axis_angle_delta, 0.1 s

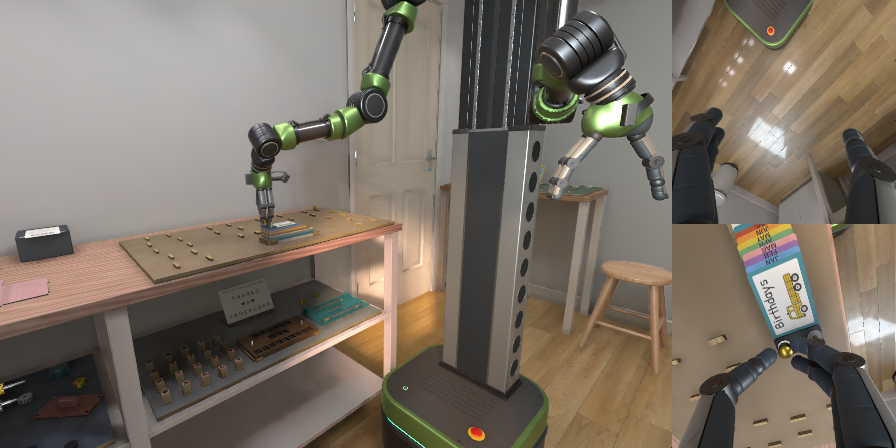R 526 -395 92, 0 1 -100, 24 97 1, 14, tips 0 -17 146, 12 15 147, -12 15 147. L 321 392 213, 0 0 -100, -58 82 0, 126, tips 0 75 145, 12 -74 147, -12 -74 147. Base. Camera 1018 530 295, -63 -75 -22, -76 65 -3

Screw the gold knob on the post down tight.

right position: 0.1 0.0 0.0; rotation: 0.00 -0.01 1.00 34.0; gripper: 1.4; thumb: 0.0 0.1 0.0; index: 0.0 0.0 0.0; middle: 0.0 0.0 0.0
left position: 0.0 0.0 0.0
base: 0.0 0.0 0.0
